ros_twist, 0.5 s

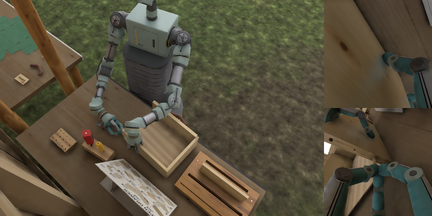R 585 45 799, 31 94 -17, -4 -16 -99, 0, tips 0 -5 143, 6 5 142, -6 5 142. L 624 175 808, 2 0 -100, 95 -31 2, 8, tips 0 15 146, 5 -9 142, -4 -9 143. Base. Camera 1057 526 2141, -48 -20 -86, -42 91 2

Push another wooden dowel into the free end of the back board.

right_twist: {linear: {x: 0.011, y: 0.029, z: 0.000}, angular: {x: 0.00, y: 0.00, z: 0.00}}
right_gripper: {position: 0.001}
right_thumb: {thumb_x: 0.000, thumb_y: 0.000, thumb_z: 0.000}
right_index: {index_x: 0.000, index_y: 0.000, index_z: 0.000}
right_middle: {middle_x: 0.000, middle_y: 0.000, middle_z: 0.000}
left_twist: {linear: {x: 0.000, y: 0.000, z: 0.000}, angular: {x: 0.00, y: 0.00, z: 0.00}}
left_gripper: {position: 0.051}
left_thumb: {thumb_x: 0.000, thumb_y: 0.000, thumb_z: 0.000}
left_index: {index_x: 0.000, index_y: 0.000, index_z: 0.000}
left_middle: {middle_x: 0.000, middle_y: 0.000, middle_z: 0.000}
cmd_vel: {linear: {x: 0.000, y: 0.000}, angular: {z: 0.000}}
